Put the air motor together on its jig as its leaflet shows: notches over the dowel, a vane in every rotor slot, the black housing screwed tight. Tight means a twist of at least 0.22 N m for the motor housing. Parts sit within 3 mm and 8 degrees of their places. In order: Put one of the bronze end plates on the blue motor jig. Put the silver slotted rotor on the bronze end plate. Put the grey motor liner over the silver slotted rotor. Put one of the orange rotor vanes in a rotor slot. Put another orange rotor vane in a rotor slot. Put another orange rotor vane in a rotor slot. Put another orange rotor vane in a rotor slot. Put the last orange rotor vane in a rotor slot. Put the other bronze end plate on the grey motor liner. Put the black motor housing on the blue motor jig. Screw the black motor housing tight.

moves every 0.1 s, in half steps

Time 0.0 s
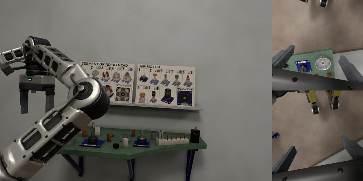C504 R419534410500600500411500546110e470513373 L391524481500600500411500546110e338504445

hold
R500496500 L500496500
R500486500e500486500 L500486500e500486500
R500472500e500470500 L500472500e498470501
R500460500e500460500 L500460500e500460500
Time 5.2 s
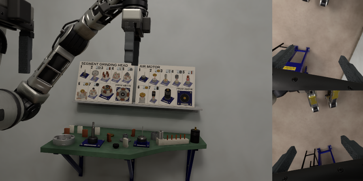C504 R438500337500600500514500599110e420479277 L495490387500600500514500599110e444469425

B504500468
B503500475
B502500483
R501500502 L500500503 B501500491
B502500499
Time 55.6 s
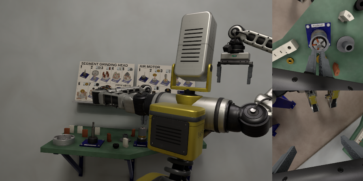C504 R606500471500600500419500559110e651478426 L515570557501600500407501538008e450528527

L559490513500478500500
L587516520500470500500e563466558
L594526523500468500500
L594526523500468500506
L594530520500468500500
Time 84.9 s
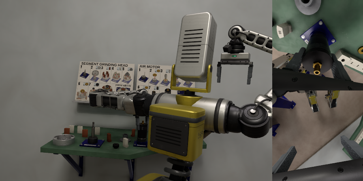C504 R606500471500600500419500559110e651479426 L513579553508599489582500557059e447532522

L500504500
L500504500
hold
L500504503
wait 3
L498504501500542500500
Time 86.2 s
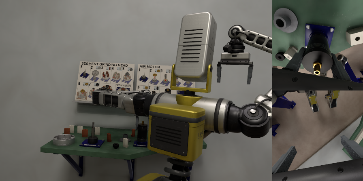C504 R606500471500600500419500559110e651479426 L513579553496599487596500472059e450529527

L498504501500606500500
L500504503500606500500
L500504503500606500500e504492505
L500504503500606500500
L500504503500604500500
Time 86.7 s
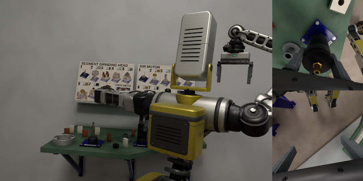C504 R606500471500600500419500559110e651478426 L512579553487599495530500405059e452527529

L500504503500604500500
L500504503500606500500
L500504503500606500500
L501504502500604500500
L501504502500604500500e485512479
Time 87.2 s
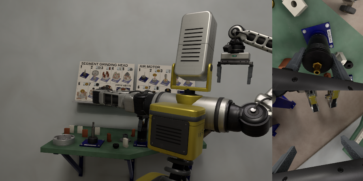C504 R606500471500600500419500559110e651478426 L512579553489599508438500421059e450528526

Re498502501 L501504502500604500500e483520477
L501504502500604500500
L501504502500612500500
L501504502500608500500
L501504502500604500500
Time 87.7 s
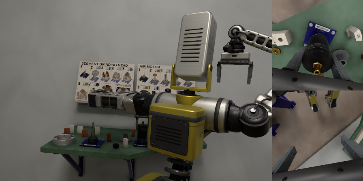C504 R606500471500600500419500559110e651479427 L513580554501599513400500507059e445532520

L501504502500598500500e491518482
L500504500500562500500
L500504500500522500510
L498504501500502500509
L498504501
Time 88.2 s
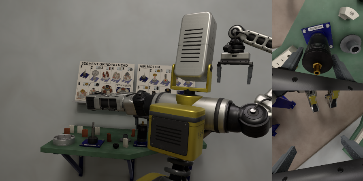C504 R606500471500600500419500559110e651479427 L513580554507599512414500552068e444535518

hold
L500500500500492500500
L500498500500456500500
L499496498498416501500
L499496498497396500500
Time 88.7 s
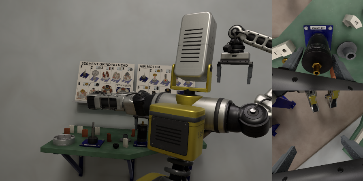C504 R606500471500600500419500559110e651479427 L513580554503599513402500522068e445533519

L500498500497392500500
L498500501496392498500
L499500498496392498500
L499500498498392497500
L499500498499392498500
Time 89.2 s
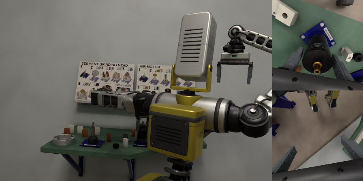C504 R606500471500600500419500559110e651479427 L513580554493600507430500429068e449530525

L499500498499392498500
L500500500499392496500
L502500499499392496500
L500502497500392497500
L500500500500392497500
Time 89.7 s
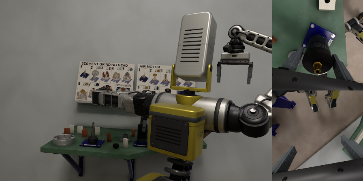C504 R606500471500600500419500559110e651479427 L513580553493600498523500403068e450529526

L500500500502392496500
L500500500503392498500
L502500499503392498500
L503500500503392498500
L500500500502392499500e494506492
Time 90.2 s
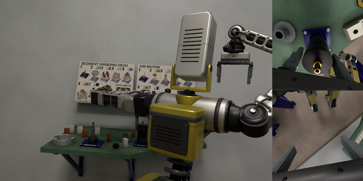C504 R606500471500600500419500559110e651479427 L513580553499600496595500468068e448529524

L500500500502392499500
L501500502503392500500
L500500500504392502500
Re500498500 L500500500504392502500e498508497
L500500500503392500500
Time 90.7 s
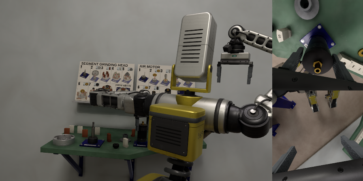C504 R606500471500600500419500559110e651479427 L513580553500600499578500562068e447531523

L501500502501396502500
L499502498500436503500
L500500500500478500500
hold
L500500500500500500500
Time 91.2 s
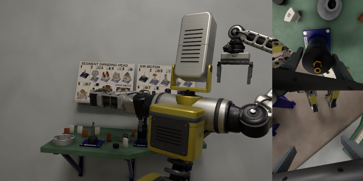C504 R606500471500600500419500559110e651479426 L513580553500600500539500592068e447531523

hold
L500500500500500500460
L500500500500500500460
L500500500500500500460
L500500500500500500490
L500500500500508500490
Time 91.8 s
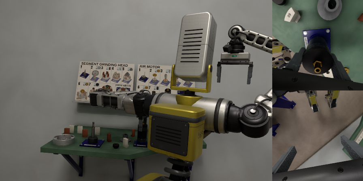C504 R606500471500600500419500559110e651479426 L513580553500600500539500592059e447531523

L500500500500546500490
L500500500500588500500
L500500500500606500500
L500500500500610500500
L500500500500610500500
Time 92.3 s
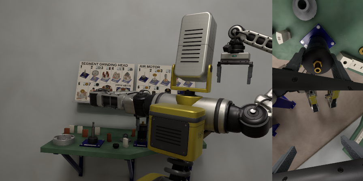C504 R606500471500600500419500559110e651479426 L513580553500600500591500541059e447531523

L500500500500610500500
L500500500501610502500
L500500500501610502500
L500500500501610502500
L500498500501610502500
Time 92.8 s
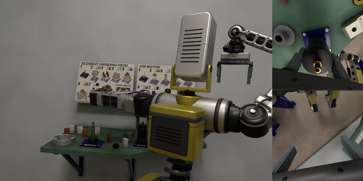C504 R606500471500600500419500559110e651479426 L513580553500600500582500443059e447530523

Re500498500 L500498500501610502500e501506502
L500498500501612502500
L500498500501614502500
L500498500501612502500
L500498500500610500500
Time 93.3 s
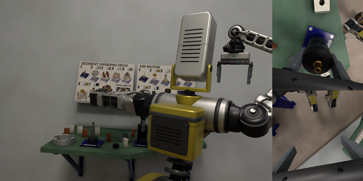C504 R606500471500600500419500559110e651479426 L513580553500600500493500400059e447531523

L500498500500610500500
L500498500500610500500
L500498500500610500500
L500498500500610500500
L500498500500610500500
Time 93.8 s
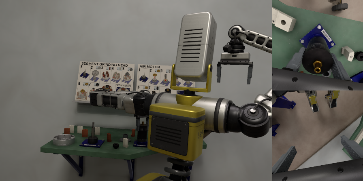C504 R606500471500600500419500559110e651479426 L513580553500600500411500454059e447530523

L500498500500610500500
Re500498500 L500498500500610500500e500506500
L500498500500610500500
L500498500500604500500
L500498500500566500500
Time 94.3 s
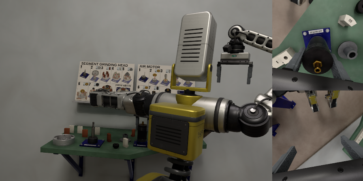C504 R606500471500600500419500559110e651478426 L513580553500600500414500551059e447531523

L500498500500524500510
L500498500500504500509
L500498500500492500500
L500500500500452500500
L500500500500412500500
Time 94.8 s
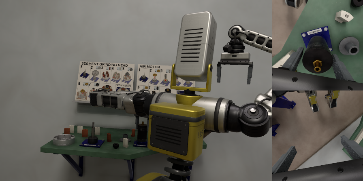C504 R606500471500600500419500559110e651478426 L513580553500600500412500548068e447531523

L500500500500394500500
L500500500500392500500
L500500500500390500500
L500500500500390500500
L500500500500390500500
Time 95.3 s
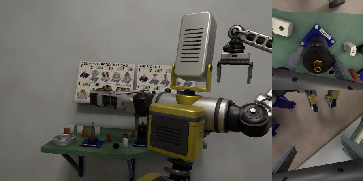C504 R606500471500600500419500559110e651478426 L513580553500600500413500451068e448530523

L500500500502390499500
L500500500502390499500e499506496
L500500500500390500500
L500500500499390498500
L500500500500390500500
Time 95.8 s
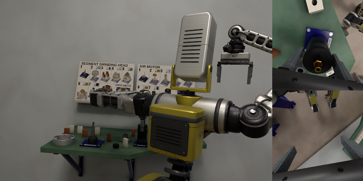C504 R606500471500600500419500559110e651479426 L513580553500600500497500400068e447531523

L500500500500390500500
L500500500500390500500
L500500500500390500500
L500500500502390499500
L500500500502390499500
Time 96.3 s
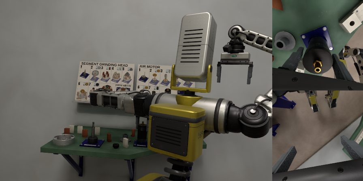C504 R606500471500600500419500559110e651479426 L513580553500600500584500446068e447530523

L500500500500390500500
Re500498500 L500500500500390500500e501506502
L500500500500390500500
L500500500500388500500
L499502498500390500500
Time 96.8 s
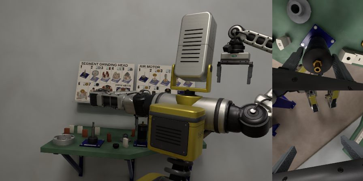C504 R606500471500600500419500559110e651479426 L513580553500600500590500544068e447531523

L500500500500390500500
L500500500500398500500
L500500500500436500500
L500500500500476500500
hold
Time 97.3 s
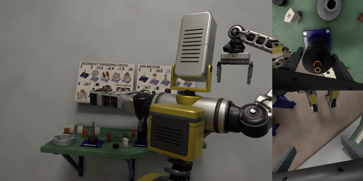C504 R606500471500600500419500559110e651479426 L513580553500600500540500592068e447531523

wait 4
L502500499
hold
hold
hold
L500500500500500500460
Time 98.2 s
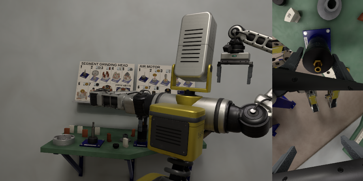C504 R606500471500600500419500559110e651479426 L513580553500600500540500592068e448530523

L500500500500500500460
L500500500500500500460
L500500500500500500490
L500500500500524500490
L500500500500568500490
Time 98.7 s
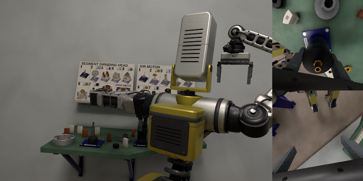C504 R606500471500600500419500559110e651479426 L513580553500600500552500585059e448530523

L500500500500600500500
L500500500500610500500
L500500500500610500500
L500500500500610500500
L500500500500610500500
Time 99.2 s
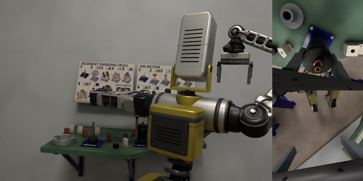C504 R606500471500600500419500559110e651479426 L513580553500600500600500500059e447530523

L500500500500610500500
L500500500500610500500
L500500500500610500500
L500500500500610500500
L500500500501610502500
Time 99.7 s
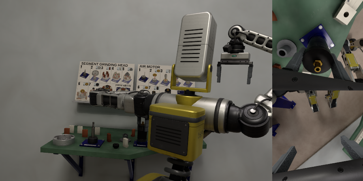C504 R606500471500600500419500559110e651479426 L513580553500600500552500415059e447530523

L500500500501610502500
L500500500501612502500e502504503
L502500499501612502500
L502500499501610502500
L502500499501610502500
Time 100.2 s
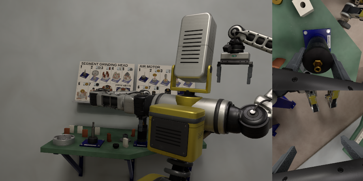C504 R606500471500600500419500559110e651479426 L513580553500600500454500411059e447530523

L502498499501610502500
L502498499500612500500
L502498499500612500500
L502498499500610500500
L502498499500610500500
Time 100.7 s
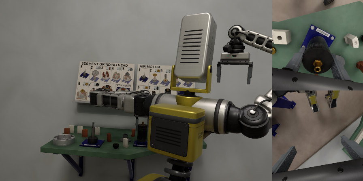C504 R606500471500600500419500559110e651479426 L513580553500600500400500494059e447530523

L502498499500610500500
L500498497500610500500
L500498497500586500500
L499498498500542500500
L499498498500512500510
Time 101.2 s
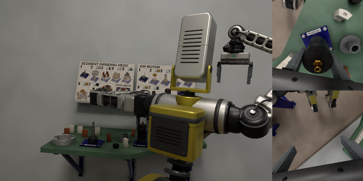C504 R606500471500600500419500559110e651479426 L513580553500600500420500560059e447530523

L499498498500502500509
hold
hold
L501500502500474500500
Re500498500 L500500500500432500500e501508502
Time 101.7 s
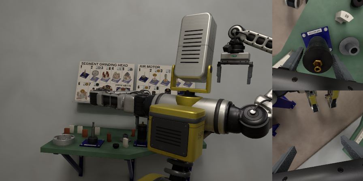C504 R606500471500600500419500559110e651479426 L513580553500600500413500549068e447530523

L500500500500402500500
L501500502502386499500
L500502500500388500500
L500500500500390500500
L500500500500390500500
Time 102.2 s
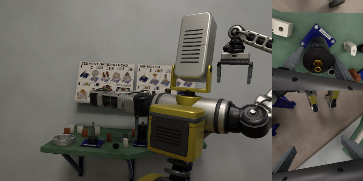C504 R606500471500600500419500559110e651479426 L513580553500600500412500452068e447530523

L500500500500390500500
L500500500500392500500
L500500500502392499500
L500500500502390499500
L500500500499390498500
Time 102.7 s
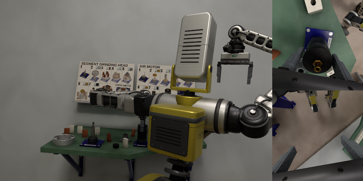C504 R606500471500600500419500559110e651479426 L513580553500600500495500400068e447530523

L500500500499392498500
L500500500500392500500
L499500498500392500500
L500500500500390500500
L500500500500390500500
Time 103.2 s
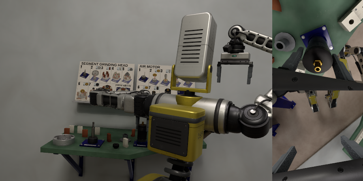C504 R606500471500600500419500559110e651479426 L513580553500600500582500443068e447530523

Re500498500 L500500500500392500500e501508502
L500500500500392500500
L501500502500384500500
L500502500500386500500
L502500499500390500500
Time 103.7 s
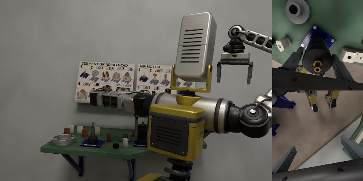C504 R606500471500600500419500559110e651479426 L513580553500600500591500541068e447530523

L502500499500392500500
L500500500500392500500
L500500500500416500500
L500498500500458500500
hold
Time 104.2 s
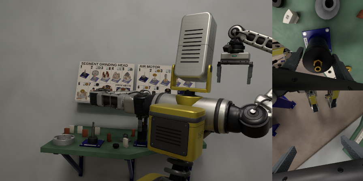C504 R606500471500600500419500559110e651479426 L513580553500600500544500590068e447530523

L500500500
hold
L500500500500500500460
L500500500500500500460
L500500500500500500460
L500500500500500500490
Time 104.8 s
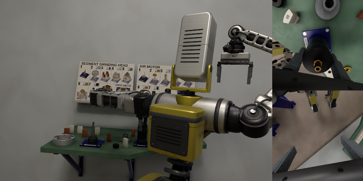C504 R606500471500600500419500559110e651479426 L513580553500600500544500590059e447530523

L500500500500524500490
L500500500500564500490
L500500500500592500500
L500500500500602500500
L500500500500602500500
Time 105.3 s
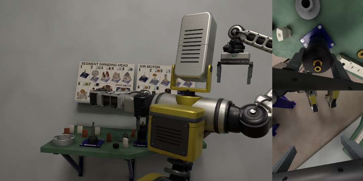C504 R606500471500600500419500559110e651479426 L513580553500600500587500549059e447530523

L500500500500602500500
L500500500500604500500
L500500500500604500500
L500500500500602500500
Re500498500 L500500500501602502500e501506502
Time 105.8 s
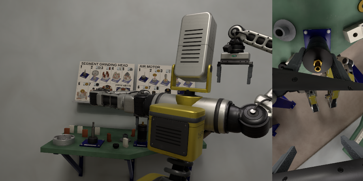C504 R606500471500600500419500559110e651479426 L513580553500600500590500457059e447530523

L500500500501602502500
L500500500501604502500
L500500500501604502500
L500500500501604502500
L502500499501604502500
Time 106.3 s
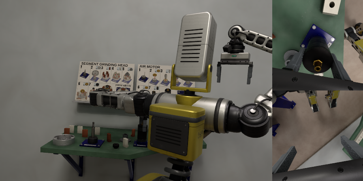C504 R606500471500600500419500559110e651479426 L513580553500600500516500401059e447530523

L502500499501602502500
L502500499501602502500
L502500499500604500500
L502500499500604500500
L502498499500604500500
